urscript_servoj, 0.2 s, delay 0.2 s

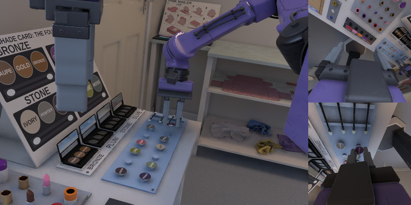R joints 45 119 109 129 -55 -66 123, 292 -433 41, 3 22 -98, -99 17 0, 25. L joints 146 -5 38 72 11 -93 67, 513 1 294, 0 0 -100, 0 -100 0, 94. Torso joints 623. Base. Camera 480 336 409, -16 -92 -37, -99 13 10
servoj([0.7831, 2.0824, 1.9014, 2.2510, -0.9530, -1.1564, 2.1431]) # right
rq_move(187) # right
servoj([2.5520, -0.0864, 0.6691, 1.2636, 0.1866, -1.6276, 1.1675]) # left
rq_move(0) # left
set_torso([0.623])
set_base([0.000, 0.000, 0.0000])

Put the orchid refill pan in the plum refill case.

servoj([0.6781, 2.0304, 2.0280, 2.3484, -1.2277, -1.2467, 2.4701]) # right
rq_move(195) # right
servoj([2.5528, -0.0859, 0.6694, 1.2648, 0.1865, -1.6267, 1.1673]) # left
set_base([0.000, 0.000, -0.0002])
